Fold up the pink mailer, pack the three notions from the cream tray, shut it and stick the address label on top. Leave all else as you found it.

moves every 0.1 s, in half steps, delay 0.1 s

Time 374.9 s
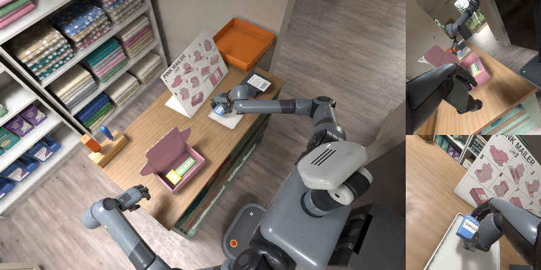C562 R509759434500600500420500560053t517512624i527581625m506582625r484582621e616709394 L423745307509599509433513427034t517479624i526428625m506428624r485428621e466716233

hold
R499458497
R497422488500502500500
R492426455500504500500
R487456422500504500500
R485478408500506500500
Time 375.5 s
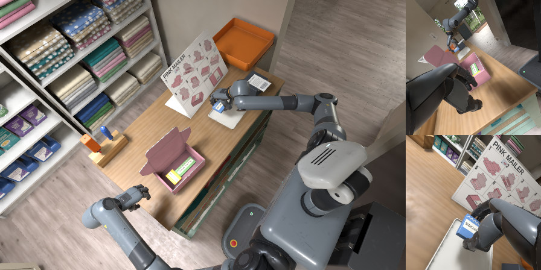C562 R508748430500600500421500561053t517512624i527581625m506582625r484582621e616705396 L423745307509599509433513427034t517479624i526428625m506428624r485428621e466716233

R483492402498506499500
R481498401498506499500
R478498402500504500500
R472496402500504500500e457528498
R466498406500504500500
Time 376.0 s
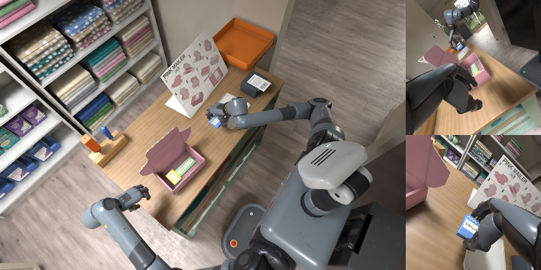C562 R503745405500600500424500566053t517512624i527581625m506582625r484582621e612712394 L423745307509599509433513427034t517479624i526428625m506428624r485428621e466716233

R457500410500504500500
R449502413
R440504418
R434506422498500499500
R429506429e407514478
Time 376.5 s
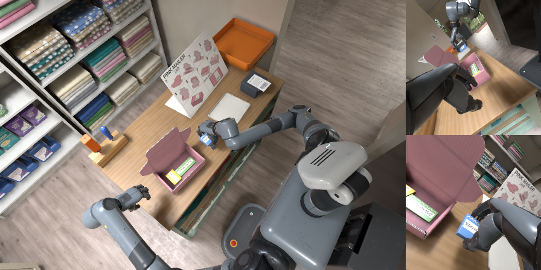C562 R490745381500600500427499568053t517512624i527581625m506582625r484582621e593721391 L423745307509599509433513427034t517479624i526428625m506428624r485428621e466716233

R427506432500500500500e408508476
R427506432e410506471
R428506435e417504465
R436506443e428498465
R451504454
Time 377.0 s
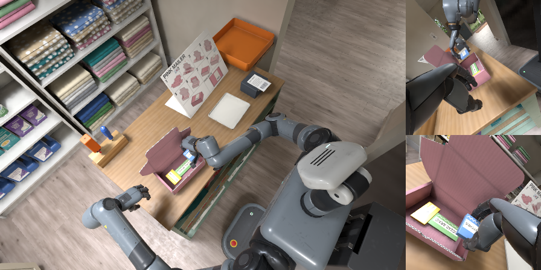C562 R469747361501600500427501568053t517512624i527581625m506582625r484582621e564723382 L422745307509599509433513427034t517479624i526428625m506428624r485428621e466716232

R473502472
hold
hold
hold
hold
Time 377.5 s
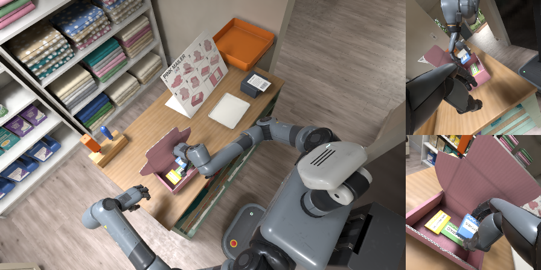C562 R464748356500600500427500568053t517512624i527581625m506582625r484582621e560723380 L423745307509599509433513427034t517479624i526428625m506428624r485428621e466716232

hold
R493524506502504501500
R488548508502506501500
R491560505500504500500
R497558503
